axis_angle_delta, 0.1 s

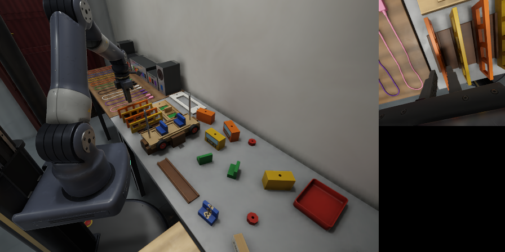R 145 490 100, 1 -1 -100, 46 -89 1, 22. Base. Camera 337 -426 594, 12 78 -62, 99 -16 -2

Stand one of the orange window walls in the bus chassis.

position: 0.0 0.0 -0.2; rotation: 0.36 0.12 -0.92 0.2
base: 0.0 0.0 0.0
